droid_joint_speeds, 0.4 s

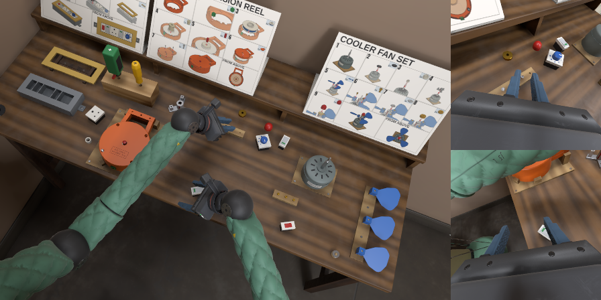R joints 25 32 -41 110 -110 68 -39, 670 -24 101, 7 72 -69, 99 -11 0, 72. L joints 29 -2 -15 77 -151 59 -30, 967 -32 72, 58 -53 -62, -67 -74 0, 22. Torso joints 811. Base. Camera 350 -184 1201, 42 10 -90, 41 -91 9

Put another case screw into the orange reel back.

[0.00, 0.00, 0.00, 0.00, 0.00, 0.00, 0.00, 0.35, 0.00, 0.00, 0.00, 0.00, 0.01, 0.00, 0.00, 0.80, 0.000, 0.000, 0.000, 0.000]
